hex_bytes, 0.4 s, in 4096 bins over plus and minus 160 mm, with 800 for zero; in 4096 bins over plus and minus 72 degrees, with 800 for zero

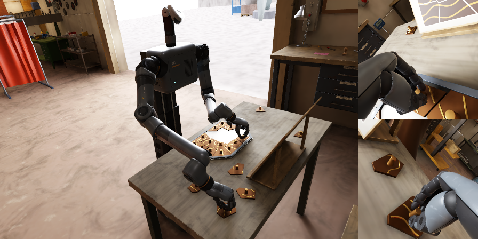R 112 777 658, 7 100 -1, 96 -7 -27, 9, tips 16 30 124, 24 58 125, 6 55 125, -13 40 67. L 306 768 1154, 7 100 0, -99 7 -15, 4, tips 17 -34 123, 24 -55 124, 6 -54 125, -14 -43 56. Base. Camera 802, -5 47 88, 99 10 0

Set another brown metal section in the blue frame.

800800800800800800FFF81289F7D47FC7D97EA8007D47DF8008007D88627F980D807800800FFF7EF86882C80D7C681A8007D081B800800800800800800
